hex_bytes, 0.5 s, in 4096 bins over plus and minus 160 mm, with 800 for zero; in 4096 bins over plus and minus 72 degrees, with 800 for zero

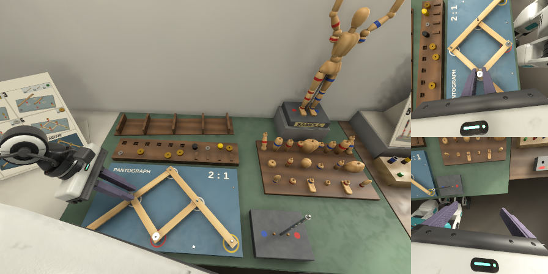R 387 265 30, 0 100 0, 96 0 -28, 128. L -221 484 198, 44 90 1, 3 0 -100, 16. Base. Head 16 50. Camera 565, 0 76 65, 100 0 0

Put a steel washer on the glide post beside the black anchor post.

8008008008008008000007A07FF8BD800800800FF2800800800800800
